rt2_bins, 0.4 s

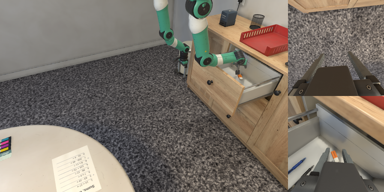R 476 -168 679, 67 32 -67, 55 -82 16, 42. L 229 200 464, 0 0 -100, 0 -100 0, 80. Base. Camera -603 -992 1461, 27 70 -66, 92 -39 -3

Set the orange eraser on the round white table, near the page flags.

0 136 124 104 129 150 142 121 128 128 128 128 128 128 0 128 128 128
